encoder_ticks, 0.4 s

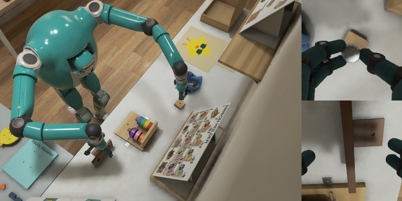R joints 80 67 -65 91 87 -86 -143, 522 -292 90, 0 -1 -100, -100 -7 0, 95, tips 0 -58 145, 12 54 147, -12 54 147. L joints 98 43 -82 51 -92 76 -40, 679 233 111, 19 8 -98, 33 -94 -1, 15, tips 0 18 145, 12 -15 145, -12 -14 145. Torso joints 458. Base. Camera 959 -486 1298, -30 42 -86, 80 61 2
2959,2808,1313,3083,3037,1068,425,95,0,-58,145,12,54,147,-12,54,147,3166,2536,1117,2630,997,2911,1590,15,0,18,145,12,-15,145,-12,-14,145,458,0,0,2048

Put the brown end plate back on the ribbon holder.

2949,2803,1310,3080,3028,1079,424,67,0,-46,145,12,35,147,-12,35,147,3166,2536,1117,2630,997,2911,1590,1,0,5,139,12,-4,141,-12,-6,142,458,0,0,2048
